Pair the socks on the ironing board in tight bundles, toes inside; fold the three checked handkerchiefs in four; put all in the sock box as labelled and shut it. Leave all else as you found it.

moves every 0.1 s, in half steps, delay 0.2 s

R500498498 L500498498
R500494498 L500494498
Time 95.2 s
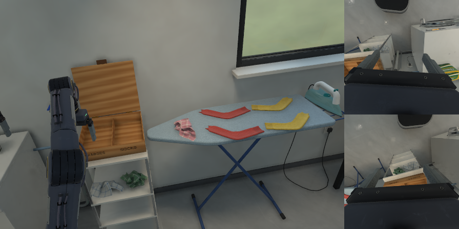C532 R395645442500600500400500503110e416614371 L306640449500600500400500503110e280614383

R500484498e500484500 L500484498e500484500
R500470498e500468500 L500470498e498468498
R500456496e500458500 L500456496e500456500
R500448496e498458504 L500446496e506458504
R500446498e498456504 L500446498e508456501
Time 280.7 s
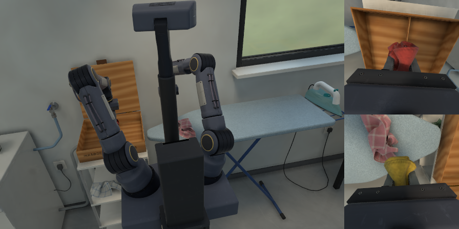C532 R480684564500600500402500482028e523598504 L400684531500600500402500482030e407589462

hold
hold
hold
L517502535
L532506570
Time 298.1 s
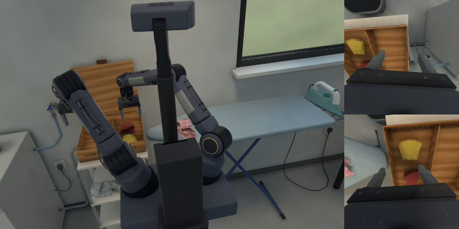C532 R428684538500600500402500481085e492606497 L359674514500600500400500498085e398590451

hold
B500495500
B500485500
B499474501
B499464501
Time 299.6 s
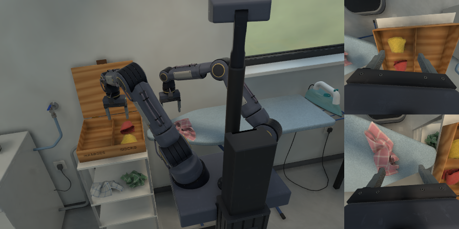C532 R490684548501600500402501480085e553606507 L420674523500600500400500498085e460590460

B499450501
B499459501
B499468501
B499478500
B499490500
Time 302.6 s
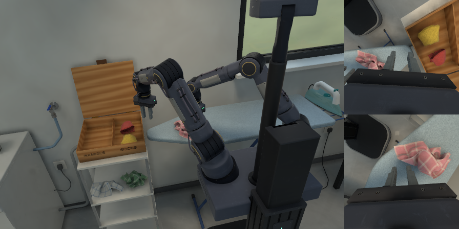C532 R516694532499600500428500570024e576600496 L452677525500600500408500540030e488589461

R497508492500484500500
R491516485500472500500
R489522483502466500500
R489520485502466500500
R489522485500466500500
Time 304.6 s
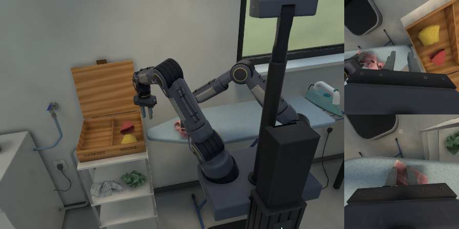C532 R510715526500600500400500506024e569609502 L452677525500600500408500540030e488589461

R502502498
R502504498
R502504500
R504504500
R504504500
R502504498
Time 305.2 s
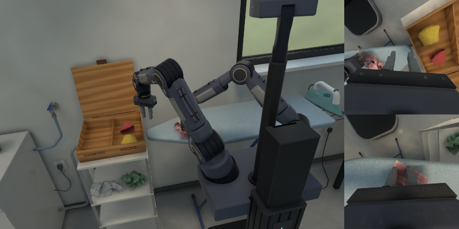C532 R510716526500600500400500506024e568610503 L452677525500600500408500540030e488589461

R502504498
R502504498
R502506498
R502504498500500500491 L502498498
hold
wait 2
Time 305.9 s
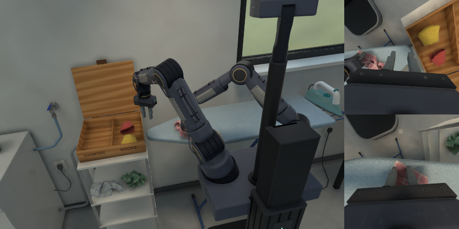C532 R510717526500600500400500506024e568610503 L452677525500600500408500540030e488589461

hold
hold
R502502498500500500495
hold
R504504498500500500496
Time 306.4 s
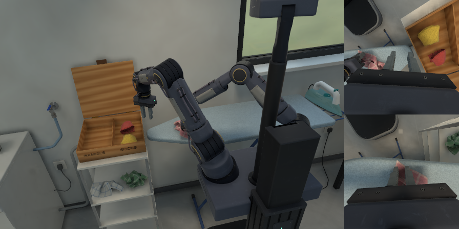C532 R510717526500600500400500506011e568610503 L452677525500600500408500540030e488589461

hold
R504504498500500500495
hold
R502504498
hold
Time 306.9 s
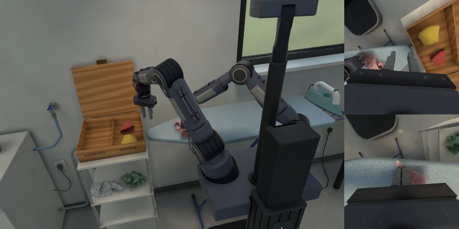C532 R510716526500600500400500506002e568610502 L452676525500600500408500540030e488589461

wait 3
R502502498
hold
R502504498
hold
hold
R504480502
R505456508
R507438511
R509436511
R511434511
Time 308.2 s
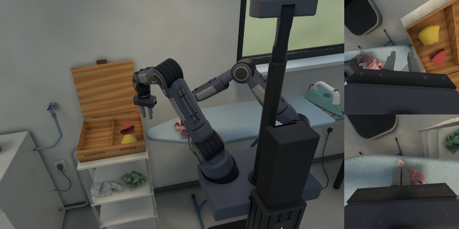C532 R510711527500600500400500506002e570608502 L452677525500600500408500540030e488589461

R513434513 L502498498500502500500
R515430515502500502500 L504498496504504498500
R517428517506498502500 L508498495508506497500
R523422518510496501500 L511496491510508495500
R528420520510496501500 L513496489510508495500
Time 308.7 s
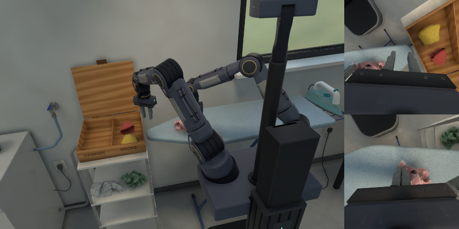C532 R513693531499600501400499506002e577601501 L452676524501600501409501542030e488589460

R534418521510496501500 L515496485508508493500
R536418523510496501500 L519496484508508493500
R540416527510496501500 L521494482508508495500
R544416527508496501500 L525492482508508495500
R544418527508496499500 L527492482508508493500
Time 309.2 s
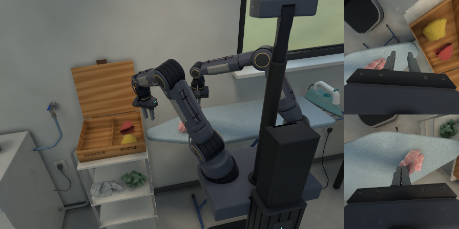C532 R522669538497599511400497502002e591591496 L457676521507599510413501549030e490587453

R544420527510496499500 L527494482510508493500
R546426524510496501500 L527494484510508495500
R548428524510496501500 L529492486510508495500
R548434524510494501500 L533492489513508489500
R548436526512494499500 L538492493517508487500
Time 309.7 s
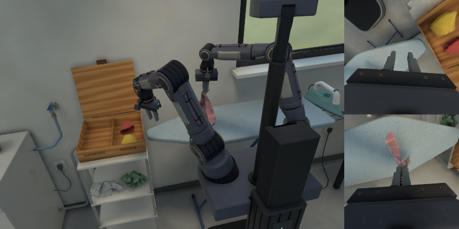C532 R534649545496598519400496498002e603586493 L463674517513598517417502556030e493585445

R550438524514494499500 L546492494521508484500
R552440524514492499500 L554490494521506484500
R558440526514492501500 L564488497521506482500
R560440527512492501500 L570486499521508482500
R560444525512492499500 L574486500521508484500
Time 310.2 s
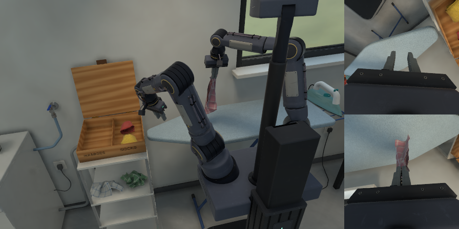C532 R547632553494595531400497491002e614583489 L476672516528590533421503561030e497584437

R562446525514494499500 L580486502521508484500
R566448525514494499500 L589484503521508484500
R568448527514492499500 L593484505521508484500
R568452527512492499500 L593484505521506484500
R564456525512494501500 L589484505519506484500
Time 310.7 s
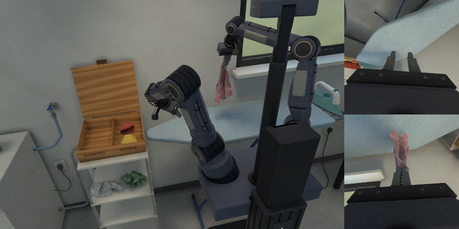C532 R563618560492591541401499484002e626582486 L497669517543578546426501567030e501585428

R543472515508496501500 L558490501513504489500
R516490505504498500500 L522496498
hold
hold
hold
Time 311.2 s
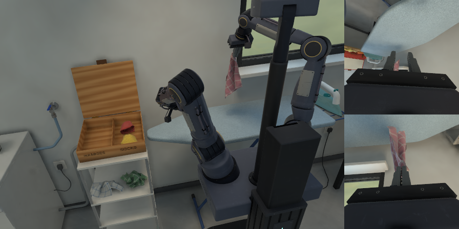C532 R572613564491588546402500481002e631582484 L510667518550569552428500569030e502585424

hold
hold
R500500496
hold
hold
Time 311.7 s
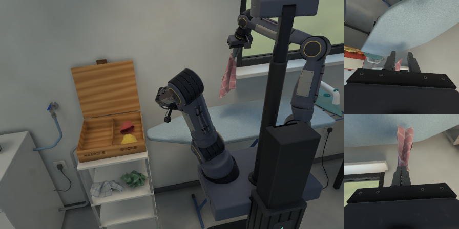C532 R572613564491588546402500481002e631582484 L510667518550569552428501569030e502585424

hold
hold
hold
hold
hold
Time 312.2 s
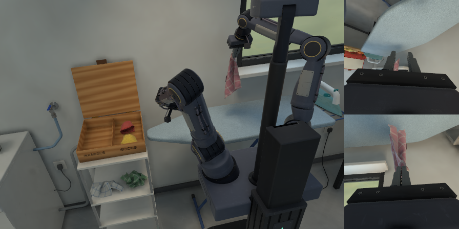C532 R572613564491588546402500481002e631582484 L510667518550570552428501569030e502585424

hold
hold
hold
hold
hold
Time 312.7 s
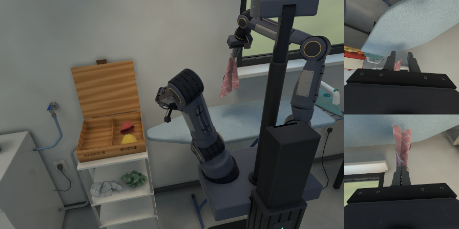C532 R572613564491588546402500481002e631582484 L510667518550570552428501569030e502585424

hold
hold
hold
hold
hold
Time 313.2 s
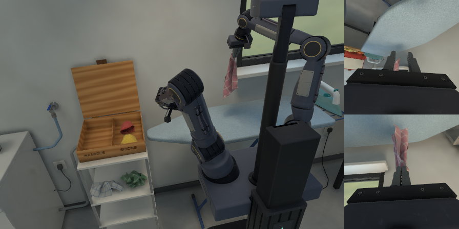C532 R572613564491588546402500481002e631582484 L510667518550570552428500569030e502585424

hold
hold
hold
hold
hold
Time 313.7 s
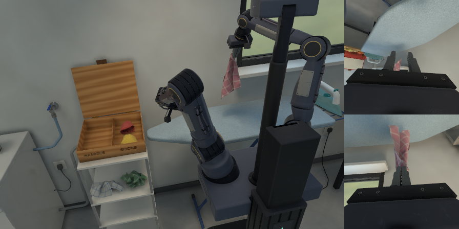C532 R572613564491588546402500481002e631582484 L510667518550570552428501569030e502585424

hold
hold
hold
hold
hold
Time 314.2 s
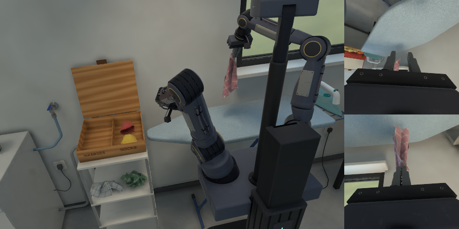C532 R572613564491588546402500481002e631582484 L510667518550570552428501569030e502585424

hold
hold
hold
hold
hold
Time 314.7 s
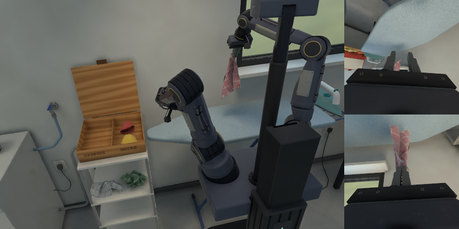C532 R572613564491588546402500481002e631582484 L510667518550570552428501569030e502585424

hold
hold
hold
hold
hold
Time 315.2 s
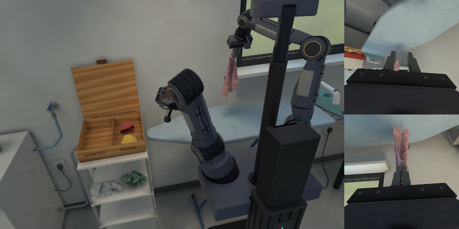C532 R572613564491588546402500481002e631582484 L510667518550570552428500569030e502585424

hold
hold
hold
hold
hold
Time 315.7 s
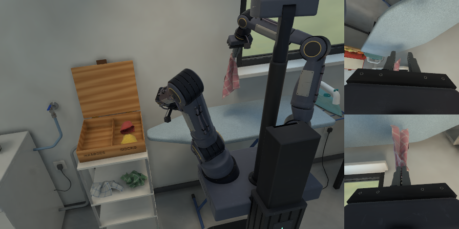C532 R572613564491588546402500481002e631582484 L510667518550570552428501569030e502585424

hold
hold
hold
hold
hold
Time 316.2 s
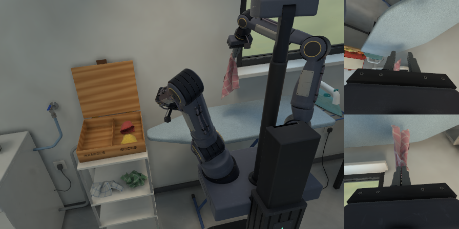C532 R572613564491588546402500481002e631582484 L510667518550570552428501569030e502585424

hold
hold
hold
hold
hold
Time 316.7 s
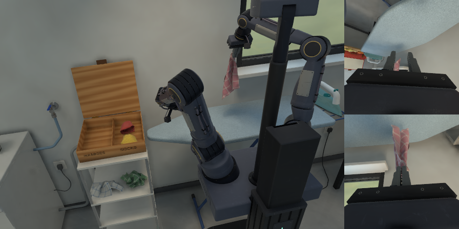C532 R572613564491588546402500481002e631582484 L510667518550570552428501569030e502585424

R506496498500484500500 L507498513506508494510
R508496499500470500500 L514498527511514487500
R510496501500464500500 L517498533513516483500
R512496501500464500500 L516498531513516483500
R512496499500464500500 L516498531513514485500
R510496499500464500500 L518498531513514485500
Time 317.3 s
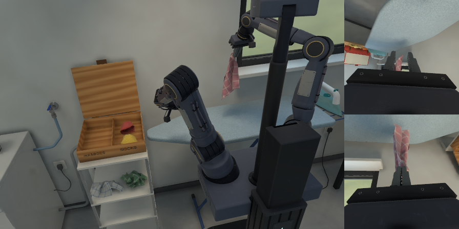C532 R573612564482588543408500461002e635582483 L512667523561561551435502576037e497585436

R510496499500466502500 L520498531515516483500
R510496499500466502500 L520500531515516483500
R510496499500464500500 L520500531513516483500
R510498497500464500500 L520498531513516483500
R512500497500464500500 L524498530511516483500
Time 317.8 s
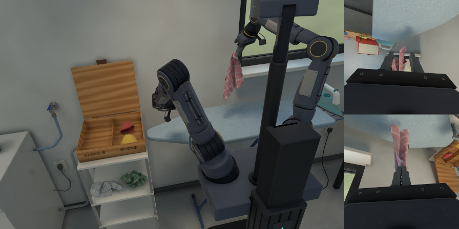C532 R576612565468588535425499433002e638583483 L517667532576544547447501585040e491586453

R512498497500466500500 L524498530509514483500
R512498497500466500500 L524498530507514481500
R510500497500464500500 L525498532507514481500
R510500495500464500500 L527500532507514481500
R511498493500466500500 L528500530507514483500
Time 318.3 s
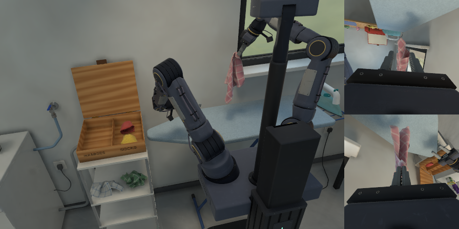C532 R578612564459588523451500413002e639584486 L523667541588527538460501592040e486592471

R513498493502466500500 L528498530507514483500
R511500493500464500500 L531498532507514481500
R511500493500464500500 L531498532507514481500
R510498495500468500500 L528500530507514483500
R508498495500480500500 L520498519505508490500
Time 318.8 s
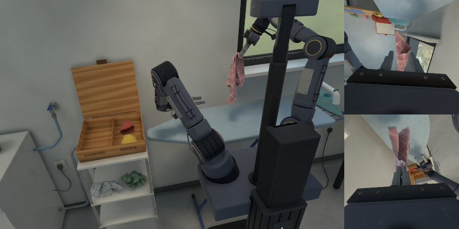C532 R581612563454588508481500402002e638585491 L530667550596510527473501596040e482601486

hold
hold
hold
hold
hold
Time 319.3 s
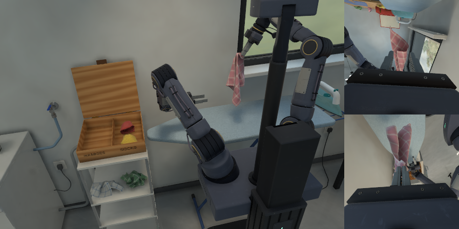C532 R582612563453588503493500400002e637585492 L533667553597504523477500597040e482604490

L500500498
R500500498
L500500498
hold
hold
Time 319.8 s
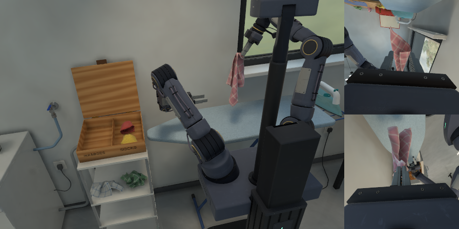C532 R582612563453588503493500400002e637585492 L533667553597504523477500597040e482604490

L500498498
hold
R502498498
hold
hold
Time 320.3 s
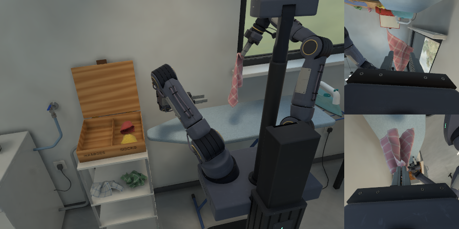C532 R582612563453588503493500400002e637585492 L533667553597504523477500597040e482604490

hold
hold
hold
hold
hold
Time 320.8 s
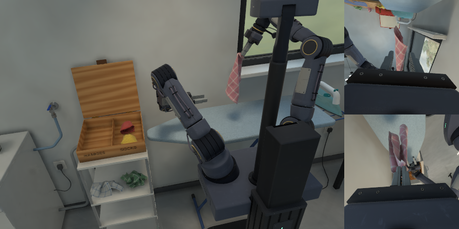C532 R582612563453588503493500400002e637585492 L533667553597504523477500597040e482604490

hold
hold
hold
hold
hold
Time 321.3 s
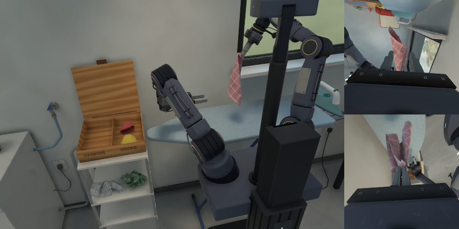C532 R582612563453588503493500400002e637585492 L533667553597504523477500597040e482604490

hold
hold
hold
hold
hold
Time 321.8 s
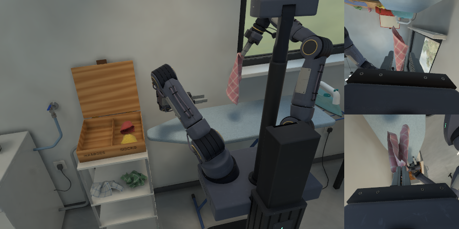C532 R582612563453588503493500400002e637585492 L533667553597504523477500597040e482604490

hold
hold
hold
hold
hold
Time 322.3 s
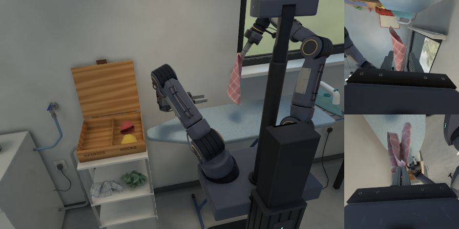C532 R582612563453588503493500400002e637585492 L533667553597504523477500597040e482604490

hold
hold
hold
hold
hold
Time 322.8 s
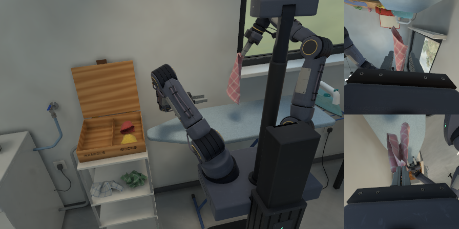C532 R582612563453588503493500400002e637585492 L533667553597504523477500597040e482604490

hold
hold
hold
hold
hold
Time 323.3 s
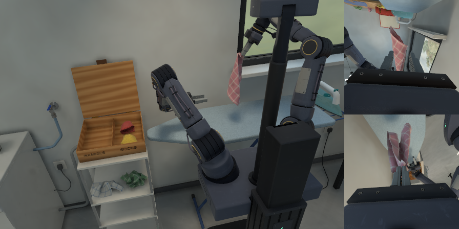C532 R582612563453588503493500400002e637585492 L533667553597504523477500597040e482604490

hold
hold
hold
hold
hold
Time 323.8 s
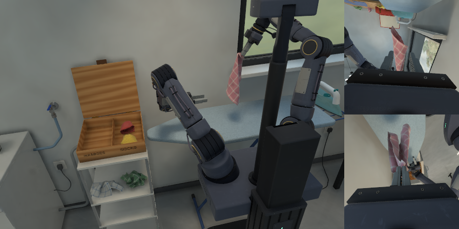C532 R582612563453588503493500400002e637585492 L533667553597504523477500597040e482604490

hold
hold
hold
hold
hold
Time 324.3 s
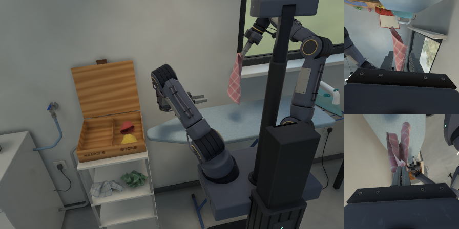C532 R582612563453588503493500400002e637585492 L533667553597504523477500597040e482604490

hold
hold
hold
hold
hold
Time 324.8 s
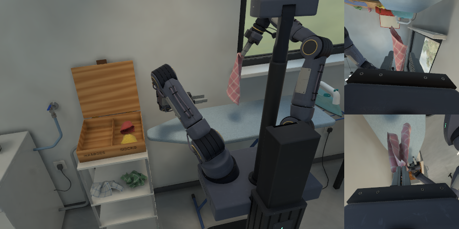C532 R582612563453588503493500400002e637585492 L533667553597504523477500597040e482604490

hold
hold
hold
hold
hold
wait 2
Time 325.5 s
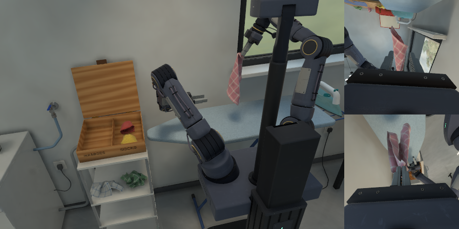C532 R582612563453588503493500400002e637585492 L533667553597504523477500597040e482604490

hold
hold
hold
hold
hold
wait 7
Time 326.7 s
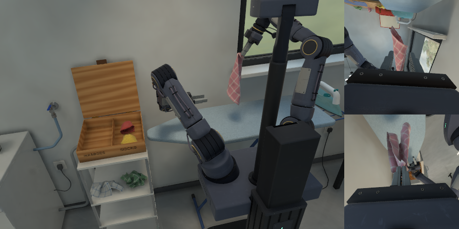C532 R582612563453588503493500400002e637585492 L533667553597504523477500597040e482604490

hold
hold
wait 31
R502500496500494500500
R504502494500490498500 L502500500
R504504494502490496500 L504500502
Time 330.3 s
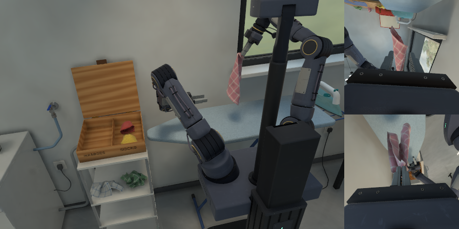C532 R582612563453588503494500400002e637585493 L533667553597504523477500597040e482604490

R504506494502490496500
R504506494500488498500 L504500500
R504504496500486498500 L504500500
R504504496504482496500 L506500502
R504506494506474494500 L506500502
